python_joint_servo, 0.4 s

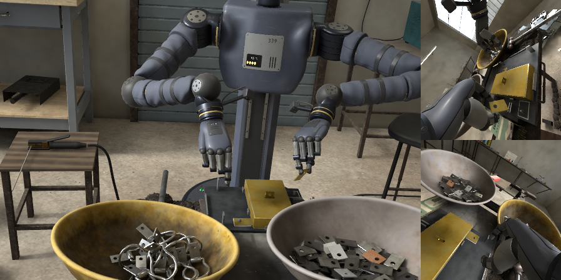R joints 59 26 -55 94 43 -74 43, 620 -49 731, 1 17 -98, 97 24 5, 24, tips 15 19 124, 15 74 125, 6 43 74, -10 40 66, -21 39 59. L joints 79 57 -98 131 20 -58 56, 506 149 715, 39 11 -92, -78 57 -26, 13, tips 15 -27 124, 15 -65 126, 7 -45 63, -10 -43 56, -22 -42 51. Torso joints 465. Base. Camera 1660 26 1296, -90 -10 -42, -14 99 6
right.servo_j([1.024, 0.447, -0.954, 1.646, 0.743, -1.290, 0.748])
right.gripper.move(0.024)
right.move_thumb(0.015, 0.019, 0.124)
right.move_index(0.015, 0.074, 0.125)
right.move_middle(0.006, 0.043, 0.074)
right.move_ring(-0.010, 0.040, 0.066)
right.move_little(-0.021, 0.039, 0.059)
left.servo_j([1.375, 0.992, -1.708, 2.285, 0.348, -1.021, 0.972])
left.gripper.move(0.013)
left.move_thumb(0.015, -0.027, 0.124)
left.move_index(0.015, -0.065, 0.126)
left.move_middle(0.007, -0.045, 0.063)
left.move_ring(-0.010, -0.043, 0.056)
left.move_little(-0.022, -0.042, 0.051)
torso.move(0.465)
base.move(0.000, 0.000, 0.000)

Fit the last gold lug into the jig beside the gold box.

right.servo_j([1.026, 0.447, -0.954, 1.646, 0.744, -1.291, 0.749])
right.gripper.move(0.025)
right.move_middle(0.006, 0.044, 0.074)
right.move_little(-0.022, 0.039, 0.060)
left.servo_j([1.334, 0.982, -1.644, 2.282, 0.423, -1.112, 1.197])
left.gripper.move(0.000)
left.move_thumb(0.016, -0.042, 0.120)
left.move_index(0.017, -0.050, 0.122)
left.move_ring(-0.010, -0.043, 0.055)
left.move_little(-0.021, -0.041, 0.051)
